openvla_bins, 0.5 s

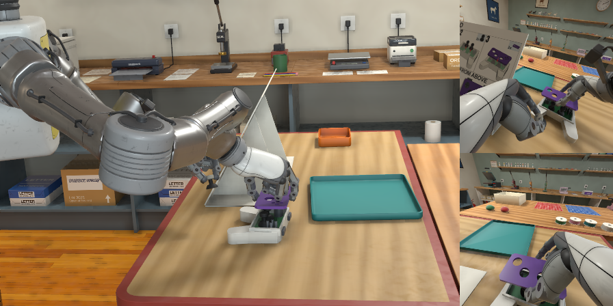R 95 89 1444, 17 70 70, 97 2 -25, 41, tips 12 11 134, 16 87 135, 7 48 68, -11 46 60. L -46 49 1501, 40 83 -39, -86 18 -48, 5, tips 16 -35 134, 17 -65 135, 7 -49 68, -12 -46 60. Base. Camera 553, -6 -96 -26

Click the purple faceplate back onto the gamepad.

122 141 128 128 133 129 62 128 128 129 128 128 128 128 128 128 128 128 128 128 128 128 128 128 128 0 128 128 128 128 128 128 128 128 128 128 128 128 128 128 128
